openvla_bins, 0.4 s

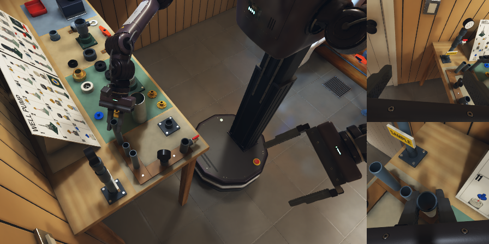R -242 21 911, -20 93 30, -97 -23 9, 24. L 198 100 521, -83 42 36, -30 -89 35, 110. Base. Camera 939, 5 -52 -85

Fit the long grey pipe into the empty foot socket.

130 119 113 129 127 127 0 128 128 128 128 128 128 255 128 128 128
